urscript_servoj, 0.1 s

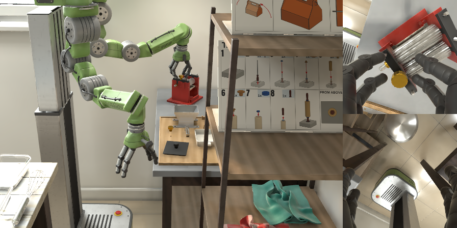R joints 52 -29 78 53 135 128 -138, 315 -493 87, 0 0 -100, -76 -65 0, 126, tips 18 -74 147, 18 74 147, -18 74 147, -18 -74 147. L joints 19 -7 72 48 52 -148 -120, 490 373 168, -4 12 -99, 92 38 1, 42, tips 18 29 146, 18 -29 147, -18 -27 146, -18 27 147. Torso joints 812. Base. Camera 429 -1802 869, 1 92 -40, 100 0 2
servoj([0.9021, -0.5074, 1.3666, 0.9273, 2.3483, 2.2287, -2.4028]) # right
rq_move(0) # right
set_thumb([0.018, -0.074, 0.147]) # right
set_index([0.018, 0.074, 0.147]) # right
set_middle([-0.018, 0.074, 0.147]) # right
set_ring([-0.018, -0.074, 0.147]) # right
servoj([0.3325, -0.1167, 1.2545, 0.8300, 0.9009, -2.5749, -2.0898]) # left
rq_move(169) # left
set_thumb([0.018, 0.029, 0.146]) # left
set_index([0.018, -0.029, 0.147]) # left
set_middle([-0.018, -0.027, 0.146]) # left
set_ring([-0.018, 0.027, 0.147]) # left
set_torso([0.812])
set_base([0.000, 0.000, 0.0000])

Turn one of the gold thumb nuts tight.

servoj([0.3351, -0.1222, 1.3886, 0.6296, 0.9022, -2.5562, -1.6081]) # left
rq_move(175) # left
set_thumb([0.018, 0.028, 0.146]) # left
set_index([0.018, -0.027, 0.147]) # left
set_middle([-0.018, -0.025, 0.146]) # left
set_ring([-0.018, 0.024, 0.147]) # left
set_base([0.000, 0.000, 0.0001])
